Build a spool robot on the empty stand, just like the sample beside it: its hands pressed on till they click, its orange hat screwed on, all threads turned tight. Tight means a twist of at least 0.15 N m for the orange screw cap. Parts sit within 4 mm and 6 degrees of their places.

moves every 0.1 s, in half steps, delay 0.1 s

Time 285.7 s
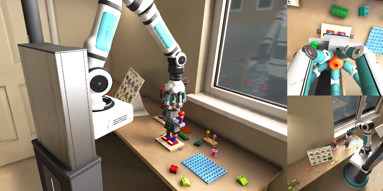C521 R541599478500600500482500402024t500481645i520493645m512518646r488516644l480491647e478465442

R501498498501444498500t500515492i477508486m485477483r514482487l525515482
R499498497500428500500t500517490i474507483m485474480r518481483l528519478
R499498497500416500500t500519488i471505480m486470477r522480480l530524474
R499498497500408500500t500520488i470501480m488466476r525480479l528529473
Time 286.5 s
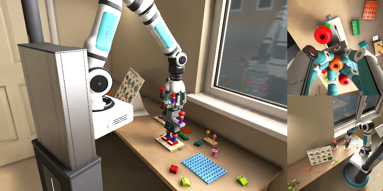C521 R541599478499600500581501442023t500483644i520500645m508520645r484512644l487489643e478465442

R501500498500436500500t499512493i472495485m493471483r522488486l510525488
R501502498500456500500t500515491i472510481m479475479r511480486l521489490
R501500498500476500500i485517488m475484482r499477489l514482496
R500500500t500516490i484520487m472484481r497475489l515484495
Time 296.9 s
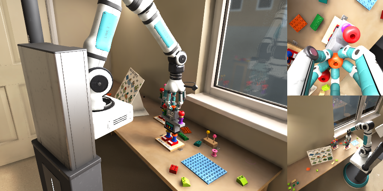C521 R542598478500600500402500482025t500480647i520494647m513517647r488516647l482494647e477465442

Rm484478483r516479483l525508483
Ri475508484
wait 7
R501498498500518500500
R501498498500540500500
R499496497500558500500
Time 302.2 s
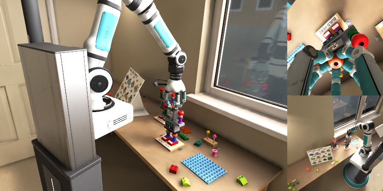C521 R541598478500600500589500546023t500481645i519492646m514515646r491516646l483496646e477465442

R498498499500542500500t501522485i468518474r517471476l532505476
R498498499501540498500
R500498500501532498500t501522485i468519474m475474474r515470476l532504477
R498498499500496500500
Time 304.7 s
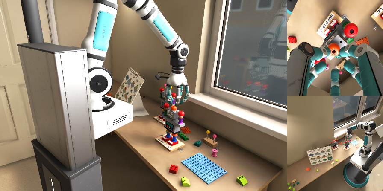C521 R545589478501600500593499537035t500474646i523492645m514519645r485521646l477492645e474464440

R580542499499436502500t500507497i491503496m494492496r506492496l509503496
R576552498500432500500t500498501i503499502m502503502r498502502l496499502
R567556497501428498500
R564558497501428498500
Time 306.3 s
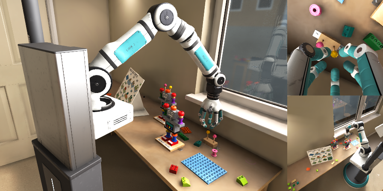C521 R590623477500600500479500598036t500474647i525492646m515520647r485521647l475492647e519492452

hold
R497496501
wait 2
R504508505500492500500m499499500l501500500
R508520510500486500500t500504500i496501500m498497500r502497500l504501500
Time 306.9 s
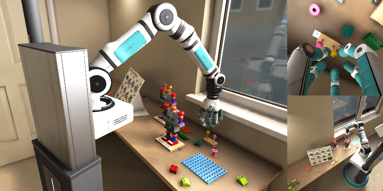C521 R590622477500600500479500598036t500474647i525492646m515520647r485521647l475492647e518492452

R508528510500486500500t500506497i492503496m494492496r505493496l509503496
R506532509500490500500t500501500i499500500m499499500r501499500l501500500
R502536504501494498500t500501500i499500500m499498499r501499500l502501500
R500538500t500509496i488504494m492490493r507490494l512504494
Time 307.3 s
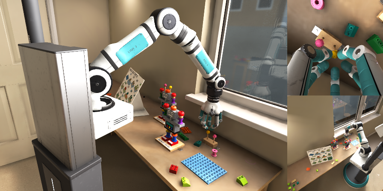C521 R592628479499600499470500595025t500478645i519494645m511516645r488517645l481494645e522497454

R498530499t500499501i501500501m501501501r499501501l499500501
R498520499500500500500t500501500i498501499m499498499r502498499l503501499
R498510499t500496503i506498504m505507504r496505504l493498504
Rr498503502
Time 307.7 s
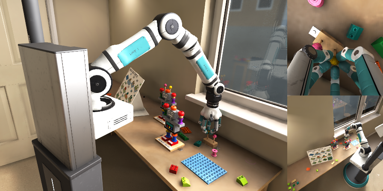C521 R592635480500600500469500595021t500479645i517494644m510514644r489515645l483495645e524501455

Ri503499502
hold
hold
Rt500502500i498500500m499499500r501499500l502500500
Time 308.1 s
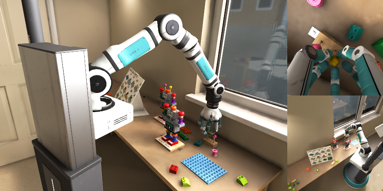C521 R592636480500600500469500595027t500478647i520494647m513518646r487517646l479494647e525501455

Rt500505500i495501500m498496500r503496500l505502500
Rt500505500
Rt500505500i495502500m497496500r503496500l505502500
Rt500502499i498501499m499499499r501498499l503501499
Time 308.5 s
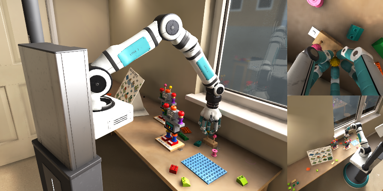C521 R592636480500600500469500595021t500482647i517494647m511515646r489515647l483495647e525501455

Rt500505498i494502497m496495497r504495497l507502496
Rt500505497i493503496m496494496r504494496l508502495
Rm496495497
Ri496501498
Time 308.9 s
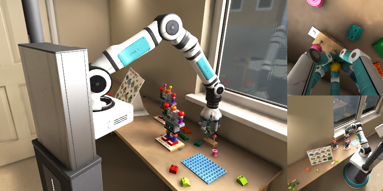C521 R592636480500600500469500595010t500487645i512496645m508511644r493511644l489497644e525501455

Rt500497502i503499502m502503503r498503503l496499503
Rm502503502r498503502l496499502
Rt500501499i498501499m499499499r501498499l502501499
Rt500499501i502500501m500500501r499501501l498499501
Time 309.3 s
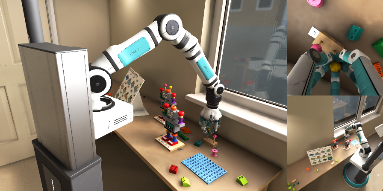C521 R592636480500600500469500595013t500486646i513496646m508512646r492512646l487496645e525501455

hold
Rm501501502
Ri501499501l499500501
hold
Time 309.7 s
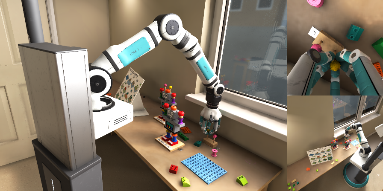C521 R592636480500600500469500595014t500485647i514496646m509512646r491512646l486495646e525501455

hold
hold
R498502499
R497504501
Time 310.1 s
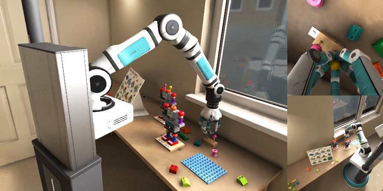C521 R592636480500600500469500595015t500485647i514495647m509512647r491512647l486495647e525501455

R497504501
hold
R498498499
hold
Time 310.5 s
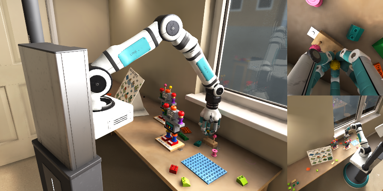C521 R592637480500600500469500595015t500485647i514495647m509512647r491512647l486495647e525502455

hold
Rt500499500i501500500m501501500r499501500l499499500
R498500499t500495500i505499500m503504500r497504500l495498500
Rt500493500i507498500m504505500r496505500l494498500
hold
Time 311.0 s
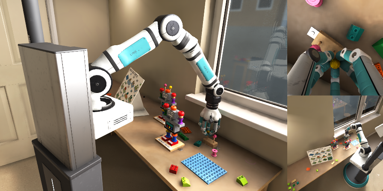C521 R592637480500600500469500595017t500483647i515495647m510513647r490513646l485495647e525502455

Ri503499500m502503500
hold
Rl499500500
hold
R498494499
R498476499
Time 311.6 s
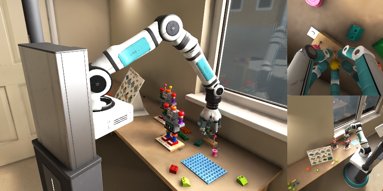C521 R592637480500600500469500595028t500478647i521493647m513518647r487518647l479493647e525502455

R498454499
R498444499
R498448499
R498468499
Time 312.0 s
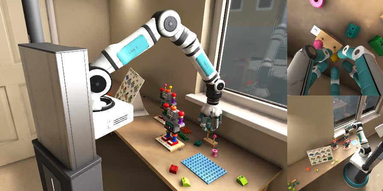C521 R592629480500600500469500595028t500478647i521493647m513518647r487518647l479493647e522497454

hold
hold
hold
hold
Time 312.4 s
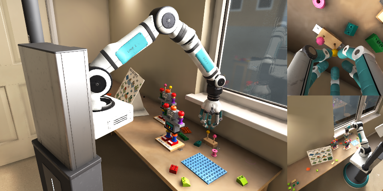C521 R592625480500600500469500595028t500478647i521493647m513518647r487518647l479493647e520495454

R499504502
R499510502
R499514502
R499518502
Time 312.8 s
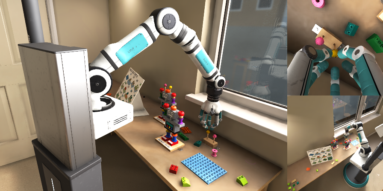C521 R592627480500600500469500595028t500478647i521493647m513518647r487518647l479493647e521496454

R497528501
R498534499
R498530499
R498520499
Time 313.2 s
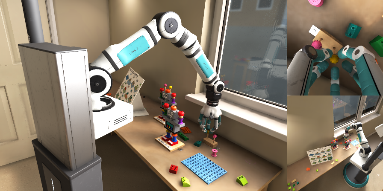C521 R592634480500600500469500595028t500478647i521493647m513518647r487518647l479493647e523499455

R498510499
hold
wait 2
Rt500504500i497501500m498497500r502497500l503501500
Rt500506500i495501500m497496500r503496500l505501500
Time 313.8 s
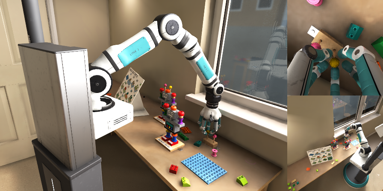C521 R592636480500600500469500595028t500478647i521493647m513518647r487517647l479493647e524501455

Rt500506500m497496500r503496500
Rt500502499i498501499m499498499r501498499l502501499
Rt500505498i493502497m496494497r504494497l507502497
Rt500506497i492503496m495493496r505493496l508503496
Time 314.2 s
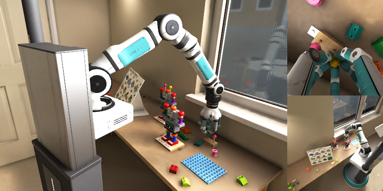C521 R592636480500600500469500595018t500483647i516495646m510514646r490514646l484495646e524501455

Rt500505498i494502497m496495497r504495497l506502497
Rm497496498
hold
Rt500505498
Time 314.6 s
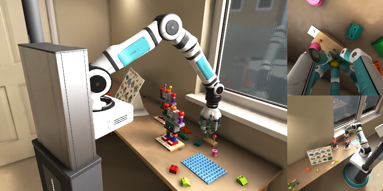C521 R592636480500600500469500595014t500485646i514495646m509512646r491512645l485495646e524501455

Rl505502498
R498486499i494502497m497495497
R498464499t500505497r503495497l506502497
R497442501
R497424501i497501499m498497499r502497499
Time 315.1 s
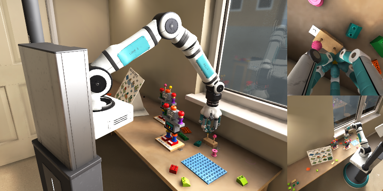C521 R592632480500600500469500595008t500488645i511496644m507510644r493510644l488496644e523499455

R498414499r502497499
R498430499t500497502i504499502m502503502r497504502l496499502
R498466499t500500501i499500500m499500500r500499500l501500500
Rt500497502i504499502m502503502r498503502l497499502
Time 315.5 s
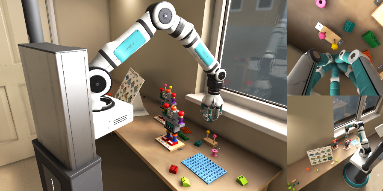C521 R592616480500600500469500595008t500488645i511496644m507510645r493510644l488496644e517490453

Ri502499502r499501502
R498500499t500495501i505499502m503504502r497504502l495499502
R499510497t500493500i507498501m504506501r496506501l493498501
R499524497t500494500m504505500
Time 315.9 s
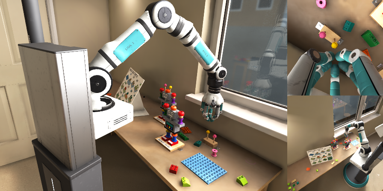C521 R592615480500600500469500595015t500484647i514495647m509513647r491512647l486495646e516490452

R499538497t500496500
R501548496
R499550497m501501500l499499500
R498548499
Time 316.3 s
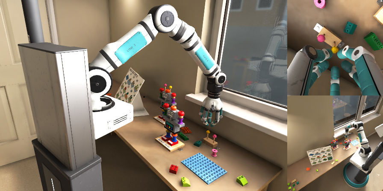C521 R592622480500600500469500595026t500479647i520494647m512517646r488517647l480494647e520494453

R500542500
R500536500
R498528499
R497518498
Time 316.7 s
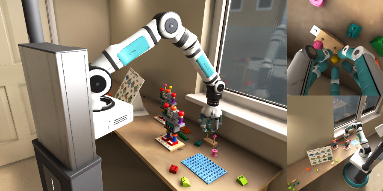C521 R593633480500600500469500595027t500478647i520493647m513518647r487517647l480493647e524500455

R498508499
R498500499
hold
hold
Rt500503500i497501500m499498500r502497500l502501500
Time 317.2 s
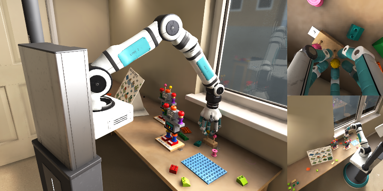C521 R592636480500600500469500595028t500478647i520493647m513518647r487517647l479493647e525501455

Rt500505500i495502500m497496500r503495500l505502500
Rt500505500
Rt500502499i498501499m499499499r502498499l502501499
Rt500505498i493502497m496495497r504494497l506502497
Rt500501500i499500500m500500501r501500500l501500500
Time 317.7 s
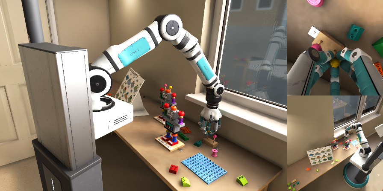C521 R592636480500600500469500595018t500483647i516495647m511514646r490513647l484495647e525501455

Rt500503499i496501498m498497499r503496498l504501499
Ri495501497m498497498r503495497l504501498
Rt500504498i494502497r504494497l505502498
hold
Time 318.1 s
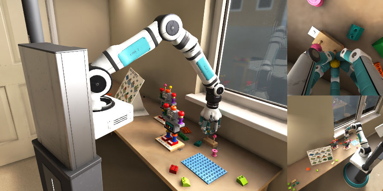C521 R592636480500600500469500595015t500485646i515495646m509513646r491512646l485495646e525501455

Rm498498499r503496498
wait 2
R498496499
R498492499
R498486499
